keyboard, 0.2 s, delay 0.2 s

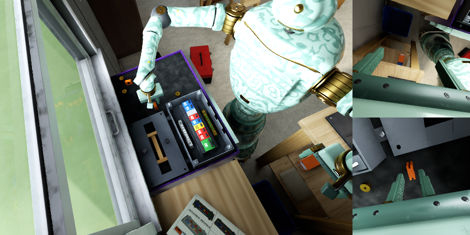R -179 855 460, 0 100 0, -93 0 -36, 31. L 364 604 75, 1 100 1, -44 0 90, 110. Base. Camera 907, -7 91 40, 100 8 0

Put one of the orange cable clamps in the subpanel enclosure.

R> f8 s1
